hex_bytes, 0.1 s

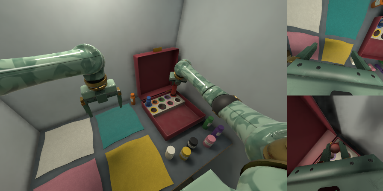R 231 468 657, 7 87 49, 99 1 -16, 27. L -155 342 303, 0 100 0, 90 0 43, 110. Camera 607, 0 66 75, 100 0 0

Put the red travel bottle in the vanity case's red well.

7EA80E810800800800CC1800800800800800800000
